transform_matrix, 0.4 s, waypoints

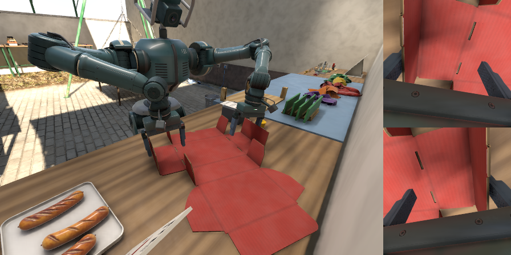R 438 -198 51, 2 12 -99, -19 -97 -12, 110. L 501 126 53, -2 -13 -99, -20 -97 13, 110. Base. Camera 903 -418 398, -73 51 -46, 56 83 3
right matrix: 0.981 -0.194 0.022 0.438 -0.195 -0.974 0.116 -0.198 -0.001 -0.118 -0.993 0.051; gripper: 0.110
left matrix: 0.979 -0.203 -0.018 0.501 -0.203 -0.971 -0.126 0.126 0.008 0.127 -0.992 0.053; gripper: 0.110
base: 0.000 0.000 0.000

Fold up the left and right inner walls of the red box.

right matrix: 0.981 -0.196 0.007 0.438 -0.196 -0.980 0.046 -0.201 -0.002 -0.046 -0.999 0.040
left matrix: 0.979 -0.203 -0.004 0.503 -0.203 -0.978 -0.054 0.128 0.007 0.053 -0.999 0.042
